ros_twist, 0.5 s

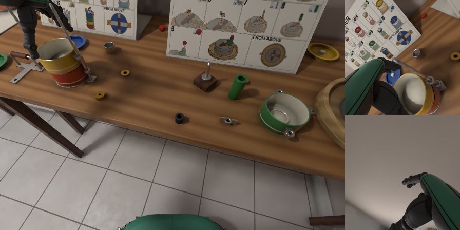R 594 -305 522, 20 75 64, 98 -17 -11, 96, tips 15 -12 123, 23 106 124, 6 106 125, -10 40 66, -21 39 60. L 574 301 124, 1 8 -100, -97 23 1, 96, tips 15 19 119, 21 -109 123, 4 -113 122, -12 -113 118, -28 -111 97. Base. Head 0 42. Camera 184 0 363, 56 0 -83, 0 -100 0

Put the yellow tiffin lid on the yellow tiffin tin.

right_twist: {linear: {x: 0.125, y: -0.359, z: -0.055}, angular: {x: 2.57, y: 0.60, z: 0.32}}
right_gripper: {position: 0.096}
right_thumb: {thumb_x: 0.000, thumb_y: 0.000, thumb_z: 0.000}
right_index: {index_x: 0.000, index_y: 0.000, index_z: 0.000}
right_middle: {middle_x: 0.000, middle_y: 0.000, middle_z: 0.000}
right_ring: {ring_x: 0.000, ring_y: 0.000, ring_z: 0.000}
right_little: {little_x: 0.000, little_y: 0.000, little_z: 0.000}
left_twist: {linear: {x: 0.000, y: 0.000, z: 0.000}, angular: {x: 0.00, y: 0.00, z: 0.00}}
left_gripper: {position: 0.096}
left_thumb: {thumb_x: 0.000, thumb_y: 0.000, thumb_z: 0.000}
left_index: {index_x: 0.000, index_y: 0.000, index_z: 0.000}
left_middle: {middle_x: 0.000, middle_y: 0.000, middle_z: 0.000}
left_ring: {ring_x: 0.000, ring_y: 0.000, ring_z: 0.000}
left_little: {little_x: 0.000, little_y: 0.000, little_z: 0.000}
cmd_vel: {linear: {x: 0.000, y: 0.000}, angular: {z: 0.000}}
head: {pan: 0.00, tilt: 0.00}
